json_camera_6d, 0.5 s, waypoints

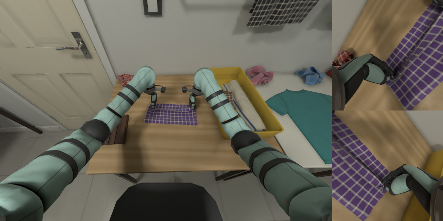R 142 -15 656, -2 91 41, 3 -41 91, 0, tips 12 40 101, 19 46 105, 3 45 104. L -72 -22 662, -7 91 41, -12 40 -91, 0, tips 12 -38 103, 19 -43 105, 6 -42 104. Base. Head 0 46. Camera 550, 0 -59 -81
{"right": {"position": [0.142, -0.015, 0.656], "rotation": [-0.999, -0.027, 0.020, 0.029, -0.408, 0.912], "gripper": 0.000, "thumb": [0.012, 0.040, 0.101], "index": [0.019, 0.046, 0.105], "middle": [0.003, 0.045, 0.104]}, "left": {"position": [-0.072, -0.022, 0.662], "rotation": [0.990, 0.115, -0.085, -0.124, 0.398, -0.909], "gripper": 0.000, "thumb": [0.012, -0.038, 0.103], "index": [0.019, -0.043, 0.105], "middle": [0.006, -0.042, 0.104]}, "base": [0.000, 0.000, 0.000], "head": [-0.001, 0.799]}

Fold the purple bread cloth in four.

{"right": {"position": [0.143, -0.013, 0.659], "rotation": [-0.999, -0.030, 0.025, 0.034, -0.376, 0.926], "gripper": 0.000, "thumb": [0.017, 0.063, 0.087], "index": [0.016, 0.026, 0.094], "middle": [0.004, 0.037, 0.100]}, "left": {"position": [-0.072, -0.021, 0.666], "rotation": [0.990, 0.112, -0.081, -0.117, 0.365, -0.923], "gripper": 0.000, "thumb": [0.017, -0.065, 0.086], "index": [0.015, -0.024, 0.094], "middle": [0.005, -0.034, 0.099]}, "base": [0.000, 0.000, 0.000], "head": [-0.001, 0.799]}
